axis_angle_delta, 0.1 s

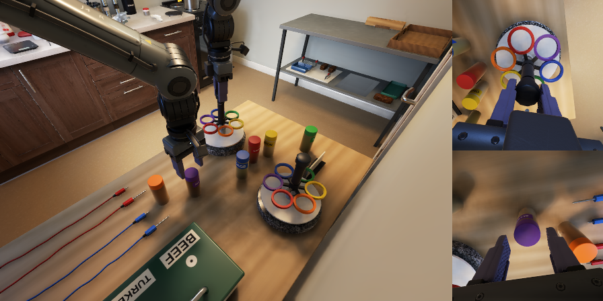R 388 -195 128, 0 0 -100, 0 -100 0, 54. L 270 46 208, 0 0 -100, -90 43 0, 34. Base. Camera 738 -401 579, -50 50 -70, 71 70 -1

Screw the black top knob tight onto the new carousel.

right position: 0.0 0.0 0.0
left position: 0.1 0.1 -0.1; rotation: 0.01 -0.01 -1.00 26.0; gripper: 0.1
base: 0.0 0.0 0.0
